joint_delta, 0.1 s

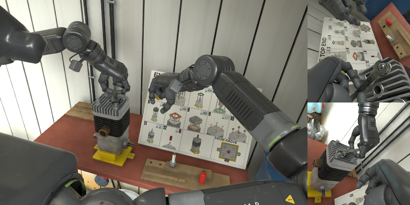R joints 120 69 -89 114 118 -55 -16, 456 -184 272, 13 23 -97, 48 84 26, 16, tips 15 25 124, 15 69 125, 7 43 74, -10 41 66, -21 40 59. L joints 113 25 -82 96 92 -67 -5, 514 -19 246, 23 9 -97, -27 96 3, 3, tips 21 -33 107, 20 -56 108, 7 -45 62, -10 -43 56, -22 -41 51. Torso joints 186. Base. Camera -108 -326 633, 82 23 -52, 30 -95 5

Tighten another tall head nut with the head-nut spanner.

R500501500500501500499499t500500500i500500500m500500500r500500499l500500500 L500496500497501500499497t500487494i501511493m500500500r500500500l500500500 B500500500
